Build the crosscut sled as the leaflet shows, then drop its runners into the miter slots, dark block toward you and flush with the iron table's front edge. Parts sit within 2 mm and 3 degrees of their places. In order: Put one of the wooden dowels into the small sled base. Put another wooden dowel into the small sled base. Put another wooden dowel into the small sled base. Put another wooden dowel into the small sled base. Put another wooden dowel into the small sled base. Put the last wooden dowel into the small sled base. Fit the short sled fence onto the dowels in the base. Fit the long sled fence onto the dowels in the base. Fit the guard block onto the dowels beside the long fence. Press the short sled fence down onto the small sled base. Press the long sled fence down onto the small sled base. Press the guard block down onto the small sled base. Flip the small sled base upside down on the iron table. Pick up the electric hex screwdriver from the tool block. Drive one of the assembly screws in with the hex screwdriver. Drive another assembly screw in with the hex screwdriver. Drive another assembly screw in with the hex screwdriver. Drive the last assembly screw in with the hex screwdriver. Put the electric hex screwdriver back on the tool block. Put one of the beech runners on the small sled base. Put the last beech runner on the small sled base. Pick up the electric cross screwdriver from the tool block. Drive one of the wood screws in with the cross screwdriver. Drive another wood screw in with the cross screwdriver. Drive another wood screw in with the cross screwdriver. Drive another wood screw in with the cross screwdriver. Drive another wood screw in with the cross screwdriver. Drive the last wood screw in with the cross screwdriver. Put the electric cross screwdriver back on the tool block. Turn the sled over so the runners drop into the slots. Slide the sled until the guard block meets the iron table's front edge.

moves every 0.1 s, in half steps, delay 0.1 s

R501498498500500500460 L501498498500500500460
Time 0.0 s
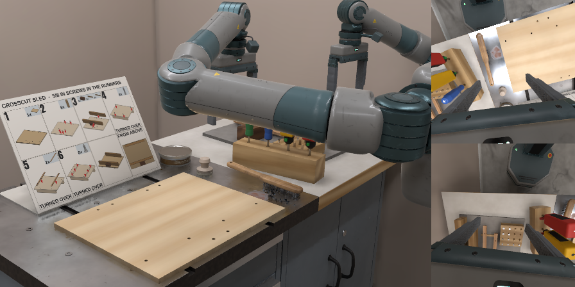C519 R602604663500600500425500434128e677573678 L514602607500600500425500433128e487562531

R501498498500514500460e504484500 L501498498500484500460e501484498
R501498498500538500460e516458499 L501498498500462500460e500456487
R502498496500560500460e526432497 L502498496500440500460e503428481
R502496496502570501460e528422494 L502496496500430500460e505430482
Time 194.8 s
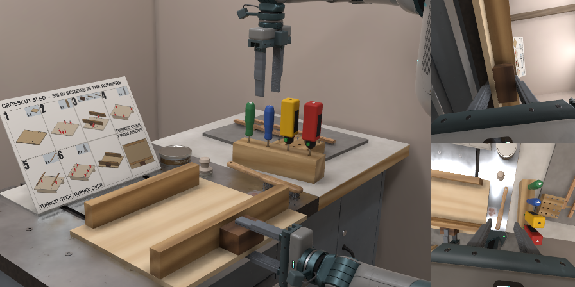C519 R540586617500600499566501575062e612517662 L516645526425500566500400500060e615618418

R573498617
R560496595
R538498557
R519498525
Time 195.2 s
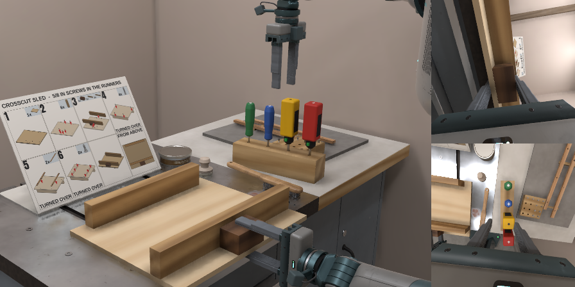C519 R552586639500600500566500575062e634515662 L516645526425500566500400500060e615618418

hold
hold
hold
hold
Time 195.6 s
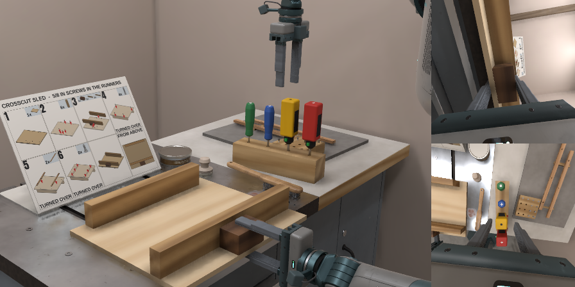C519 R554586642500600500566500575062e637514662 L516645526425500566500400500060e615618418

hold
hold
R503496495
hold
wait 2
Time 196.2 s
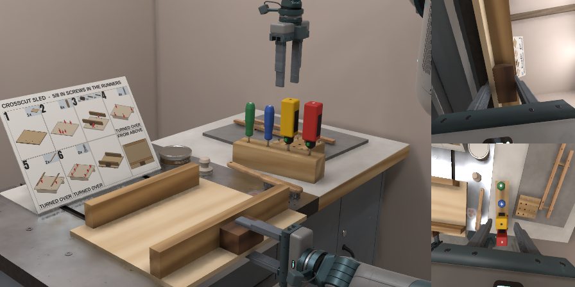C519 R554586642500600500566500575062e637514662 L516645526425500566500400500060e615618417

hold
hold
Le493500496
Le479500487
Le466500478
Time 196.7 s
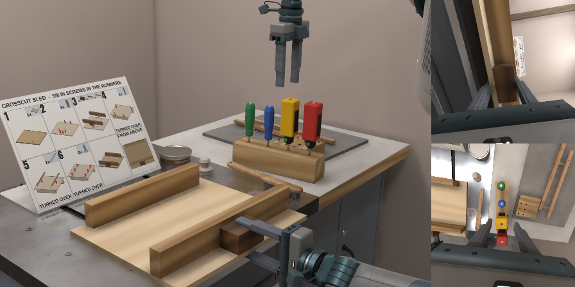C519 R554586642500600500566500575062e637514662 L516645526425500566500400500060e615618417

Le455500473
L501496498e447498471
Le439496469
Le433494469
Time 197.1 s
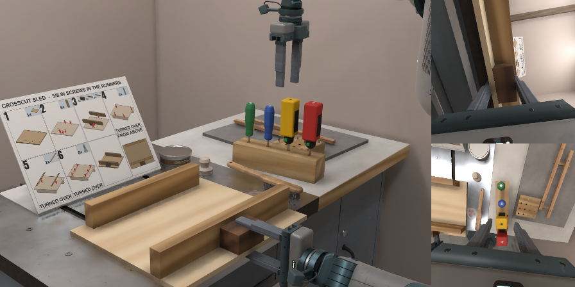C519 R554586642500600500566500575062e637514662 L516645526425500566500400500060e609618413

Le426492469
Le419490470
Le413488472
Le410486475
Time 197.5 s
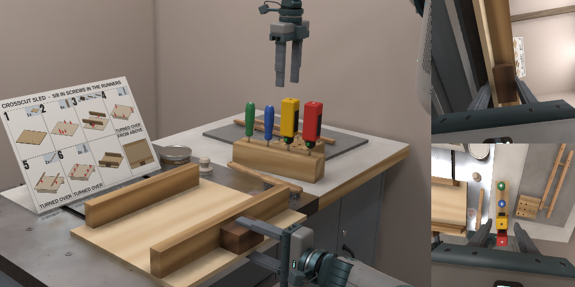C519 R554586642500600500566500575062e637514662 L516645526424500565500400500060e598617408

R504498497 Le407484480
Le404482485
Le403478489
Le402476495
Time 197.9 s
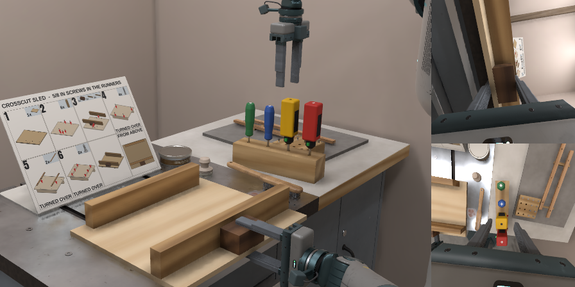C519 R555586642500600500566500575062e637514662 L516645526424500565500400500060e583615405

Le403474501
Le405472506
Le404470512
Le406468518
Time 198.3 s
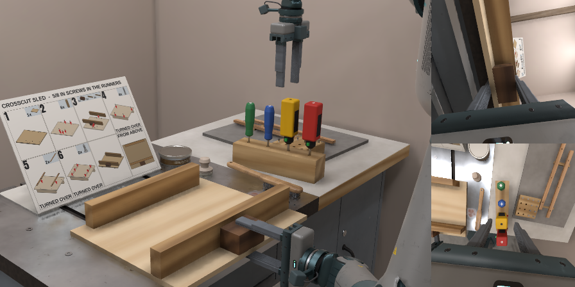C519 R555586642500600500566500575062e637514662 L516645526424500565500400500060e568611405

L500496500e408468523
Le410466528
Le411464534
Le415462540
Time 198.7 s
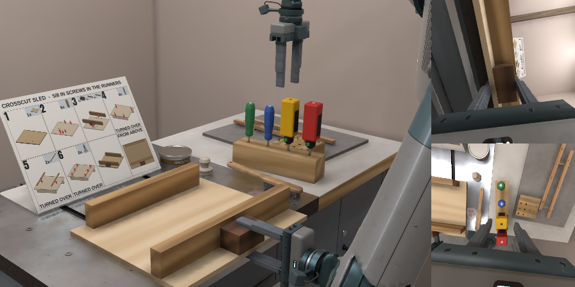C519 R555586642500600500566500575062e637514662 L516645526424500565500400500060e553606408

L500498500e417460545
Le420460552
Le422460557
L499490502499504497500e430458550
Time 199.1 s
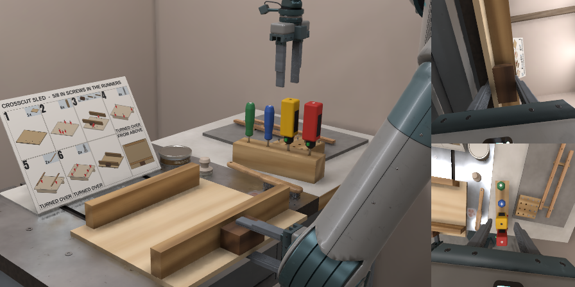C519 R555586642500600500566500575062e637514662 L516645526424500565500400500060e540600416

L496464504491504491500e438454516
L489430508485504481500e437442486
L480390517475502470500e421420474
L472366524469502464500e408400487
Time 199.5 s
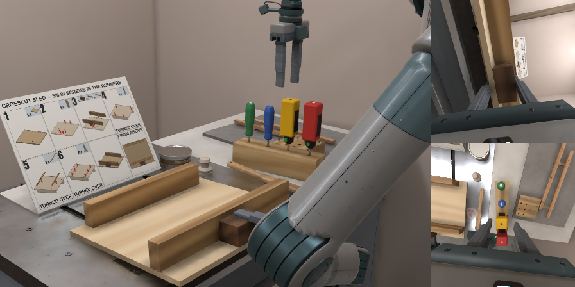C519 R555586642500600500566500575062e637514662 L515639527424509565494400506060e530594420

L463356533466502461500e400386512
L457360541468502461500e398376534
L452368547470502462500e400364553
L447374552470502462500e408354563
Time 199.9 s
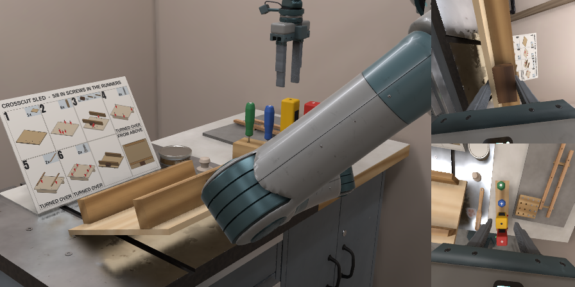C519 R555586642500600500566500575062e637514662 L508616532430539560472408526060e514576420

L440380557470500462500e416342570
L435388562470500462500
L429394565468500461500
R501498498 L423398569466500461500
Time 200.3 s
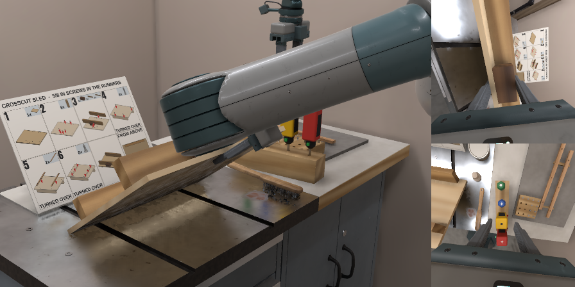C519 R555586642500600500566500575062e637514662 L498597542442564550452423543060e499549432

L422404570465500458500
L423412569463498457500
L431418562463498454500
L450426546461496453500
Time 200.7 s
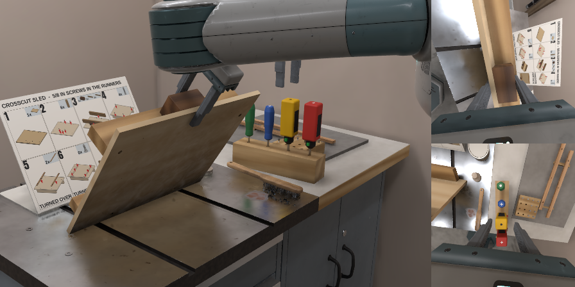C519 R554587642500600500566500575062e637514662 L483582555460585534437447557060e493524446

L470432529458496450500
L492440512463484452500
L507446495468468457500
L520450483477446466500
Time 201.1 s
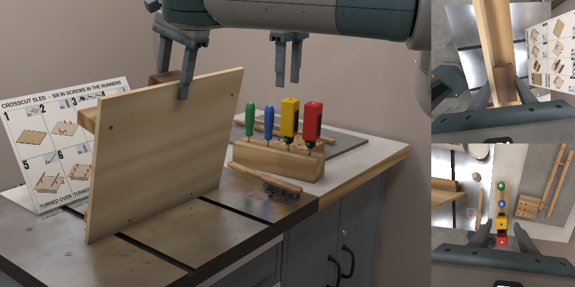C519 R554587642500600500566500575062e637514662 L477573560487598511425483564060e496511465

L521450481487434478500
L514460485498432495500
L512470486502430501500
L510476485502432501500e499490497
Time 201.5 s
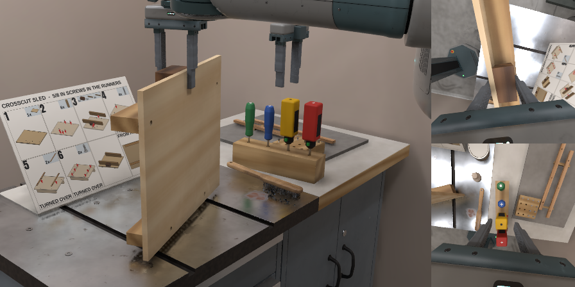C519 R554586642500600500566500575062e638514662 L481569557499600500404500529059e499508474

L509480487499430497500e503486504
L509482491499432497500
L510482494500432500500
L511480492502432501500
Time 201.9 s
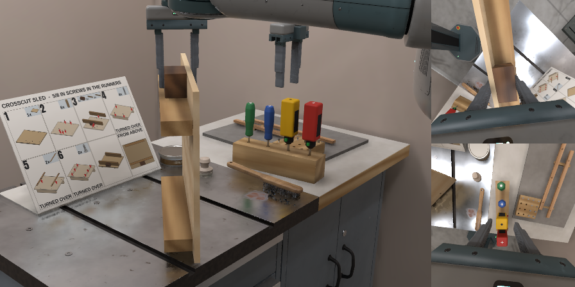C519 R554587642500600500566500575062e637514662 L481569556501600499401501483059e498508472

L510478489502432501500
L508480488501432498500
L505482489499432497500
L505484494500432500500e503492508
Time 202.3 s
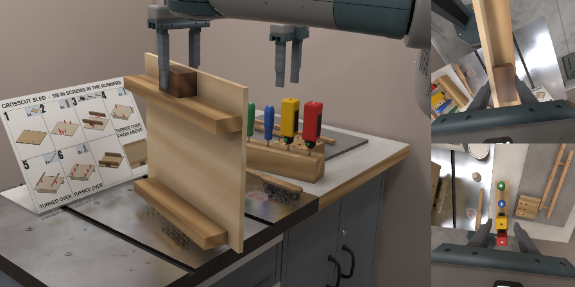C519 R554586642500600500566500575062e638514662 L482568555500600500418500442059e498508471

L504484497502432501500e502490505
L503482499502432501500e503490508
L501480498501432498500e504494513
L501482498501430498500e505490516
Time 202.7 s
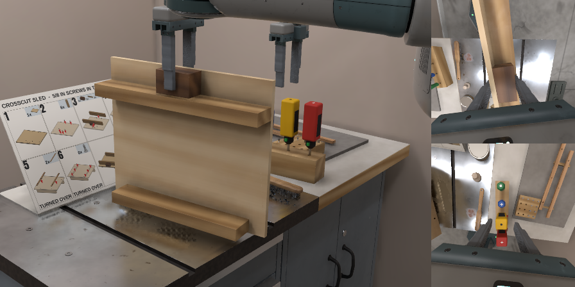C519 R554586642500600500566500575062e637514662 L482568555499600500452500412059e498507470

L497482501500432500500
L495482506502432501500
L492482507502432501500
L491482509502432501500
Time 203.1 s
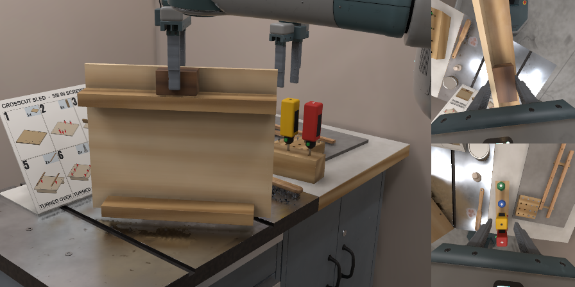C519 R554586642500600500566500575062e638514662 L481568556500600499495499400059e498507472

L488482510502432501500
L483484516504432502500
L478486521505432503500
L473494527513434506500e508496515
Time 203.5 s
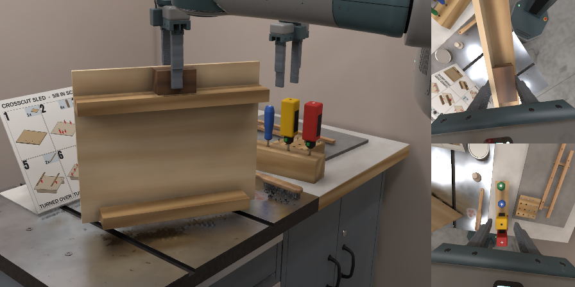C519 R554586642500600500566500575062e638514662 L478568559500600499540500408059e499507475

L467502530521436513500e500510504
L461510534528450521500e493522487
L458516535530470529500
L467512530528490525500
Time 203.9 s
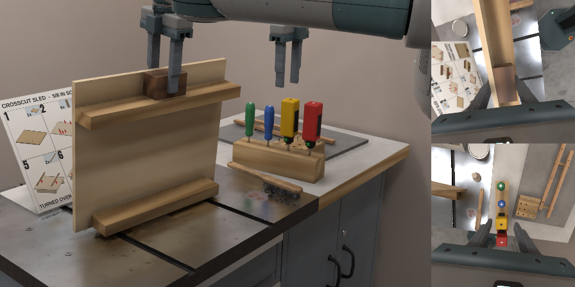C519 R554586642500600500566500575062e638515662 L471572565489599510571515431059e499509475

L478506521521498520500
L488500510512498515500
hold
hold
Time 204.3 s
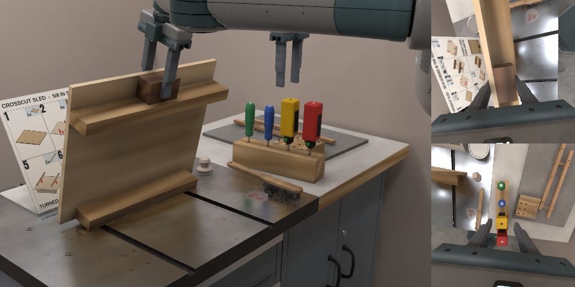C519 R555586642500600500566500575062e637514662 L467574568481596519571527435059e498513472

hold
hold
hold
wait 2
L517504484512502515500
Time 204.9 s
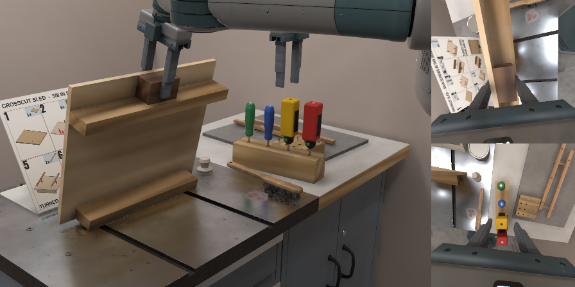C519 R554586642500600500566500575062e637514662 L467574569481596518571527435059e498513473

L538510465520502523500
L560522443527502531500
L573530427529502532500
L583538419528504530500
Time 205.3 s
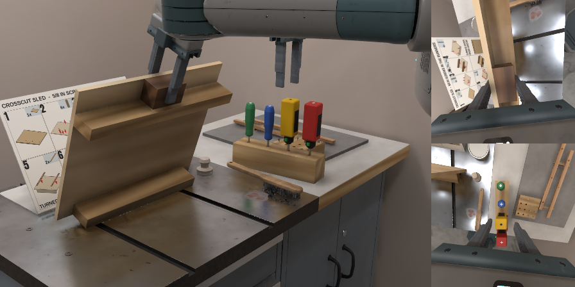C519 R554587642500600500566500575062e637514662 L471576565470592527568540439060e495516461

L590546415528504530500e500606393
L588552419528504530500e517650399
L583558423526504529500e531658408
L579564428526504529500e540642415
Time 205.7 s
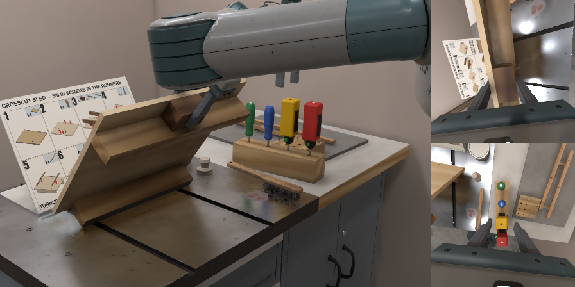C519 R554586642500600500566500575062e637514662 L485585552453577543557564448060e494533440

L578572430528502530500e552634414
L576580433528502530500e564632413
L573586436529502530500
L565586443529502528500e600634409
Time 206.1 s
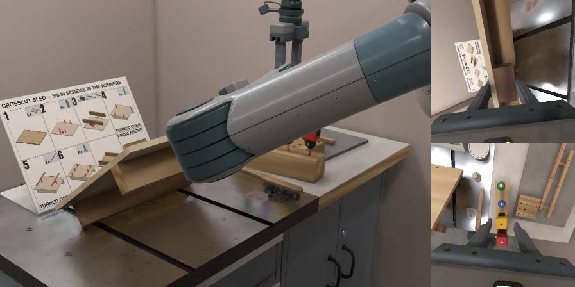C519 R554586642500600500566500575062e637514662 L497599540439557555542582461060e503560425

L555580454524502523500e613628414
L546570463521502522500e625618420
L538562470518500518500e630606429
L530552477515500514500e626590440
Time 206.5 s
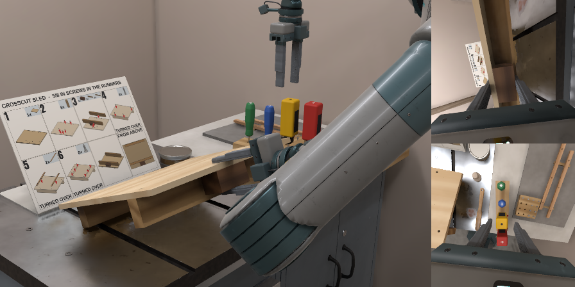C519 R554586642500600500566500575062e637514662 L506614532432536564526593476060e523584409

L523544480512500513500e624578453
L520538483512500511500e633574462
L519538485512500511500e654574470
L518534487511500510500e664570482
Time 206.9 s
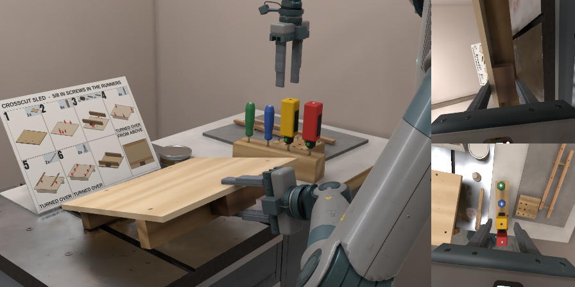C519 R554586642500600500566500575062e637514662 L510624529429523567516597485059e547599400

L515528488509500509500e665562496
L513522491508498506500e667556515
L510516494508498506500e681552537
L509516496508498506500e706548568
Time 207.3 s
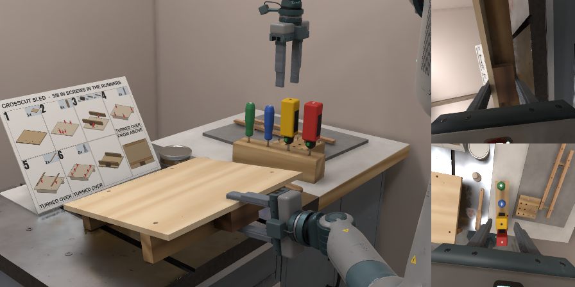C519 R554586642500600500566500575062e637514662 L512632527429513569510599491059e576611398

L501502507511498510500e720542615
L496494509511498510500e721528661
L500504496507496508500e718506695
L506518479504494504500e696488693
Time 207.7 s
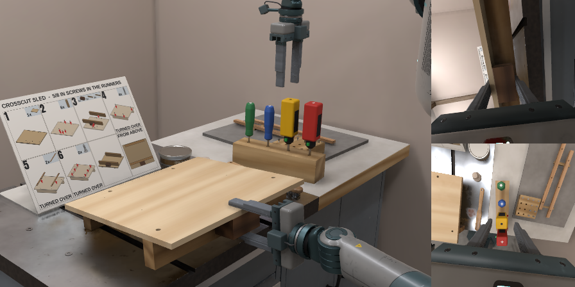C519 R555586642500600500566500575062e637514662 L513635528429508570506600494060e608618411

L512518477505492503500e640480658
L511518483505490503500e572482601
L504516491504492504500
L501514494504494504500
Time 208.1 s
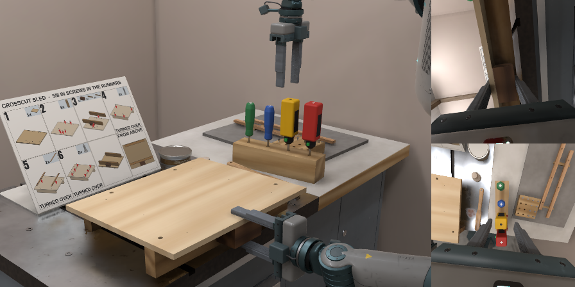C519 R555587642500600500566500575062e637514662 L514639525429503570502600498059e634616439

L500512496
L499506497502496501500
hold
hold
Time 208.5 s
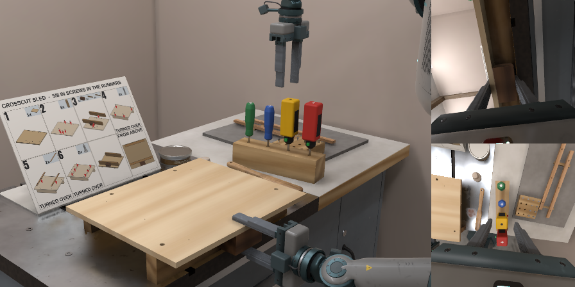C519 R554586642500600500566500575062e636514662 L514642525428500569500600500059e636615445

hold
hold
hold
hold
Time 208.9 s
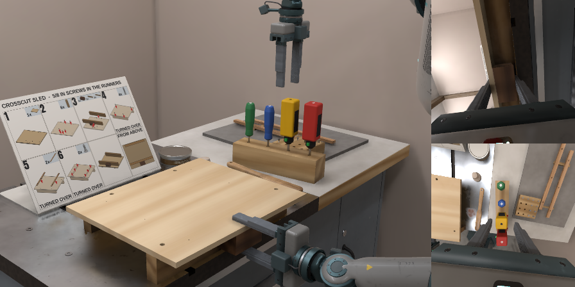C519 R555586642500600500566500575062e636514662 L514642525428500569500600500060e636615446

hold
hold
hold
hold
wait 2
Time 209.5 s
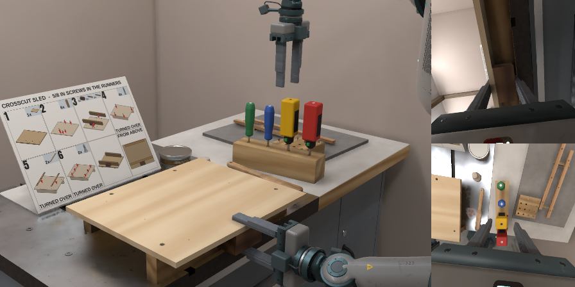C519 R555586642500600500566500575062e636514662 L514642525427500569500600500060e637615446

hold
hold
hold
hold
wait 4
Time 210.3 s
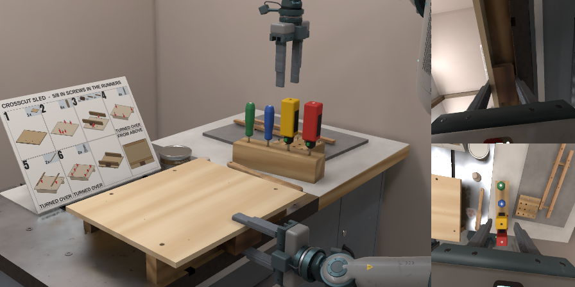C519 R555586642500600500566500575062e636514662 L514642525427500568500600500060e637615446

hold
hold
hold
hold
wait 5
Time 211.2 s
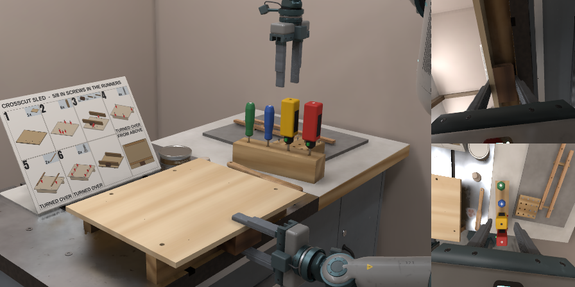C519 R555586642500600500566500575062e636514662 L514642525427500568500600500059e637615446

hold
hold
hold
hold
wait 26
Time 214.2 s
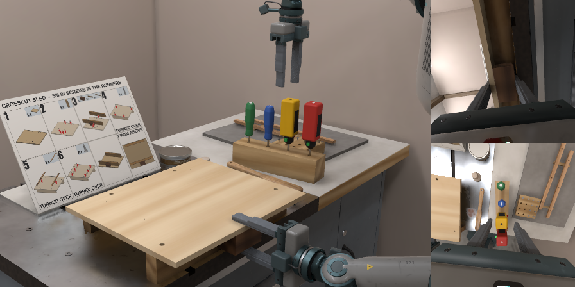C519 R555586642500600500566500575062e636514662 L514642525427500568500600500060e637614447

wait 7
R513518484500500500505
R522540473
R522550473500500500497
R513548484
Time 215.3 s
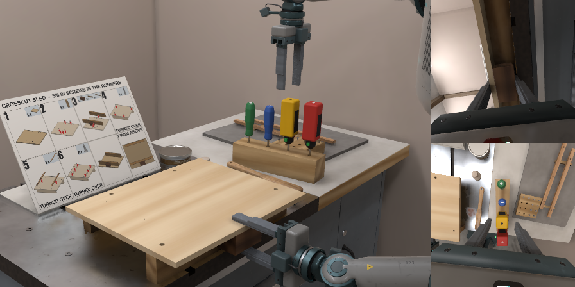C519 R556589640500600500566500575067e637514662 L514642525427500568500600500060e637614447

R505554494
R501566498
R501576498 L501498498
R501582498
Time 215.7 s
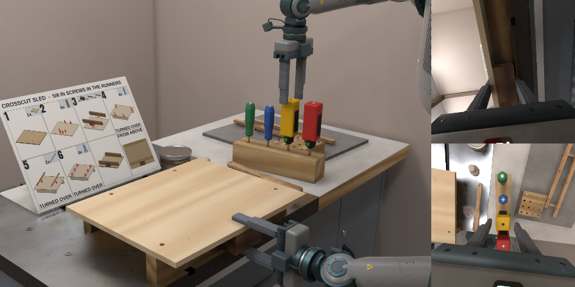C519 R557599638500600500566500575064e637515662 L514642525427500568500600500060e637614447

R502584496
R502582496
R502572496
R502558496
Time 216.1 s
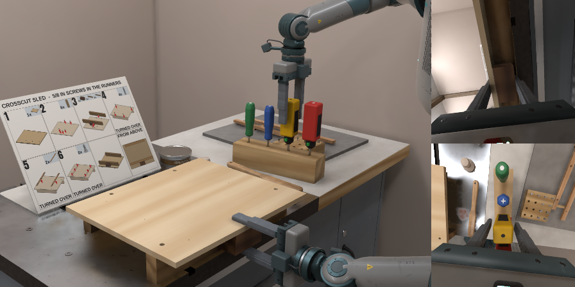C519 R557614638501600500566500575064e633518662 L514642525427500568500600500060e637614447

R501534498
R503514499
hold
R502498496
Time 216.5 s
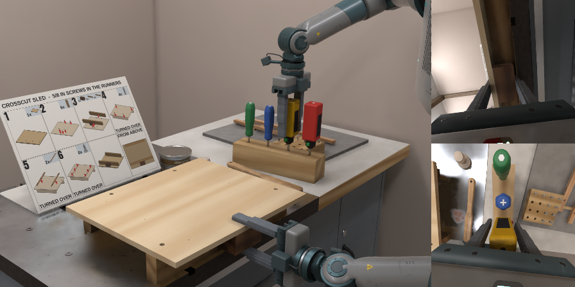C519 R557622639500600500566500575064e631520662 L514642525427500568500600500060e637614447

hold
R502498496500500500460
R502498496500500500460
R501498498500500500460
